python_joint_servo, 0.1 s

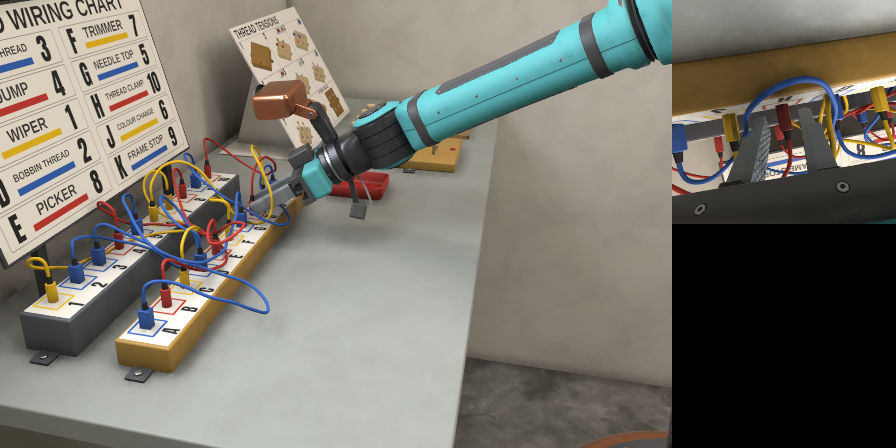R joints 11 -2 121 82 22 -95, 766 -46 56, 84 23 -50, -26 97 0, 28. Base. Camera 359 843 455, 28 -87 -41, -95 -31 0
arm.servo_j([0.184, -0.037, 2.114, 1.430, 0.389, -1.658])
arm.gripper.move(0.028)
base.move(0.000, 0.000, 0.000)

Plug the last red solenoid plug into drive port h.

arm.servo_j([0.213, -0.100, 2.136, 1.353, 0.422, -1.585])
arm.gripper.move(0.060)
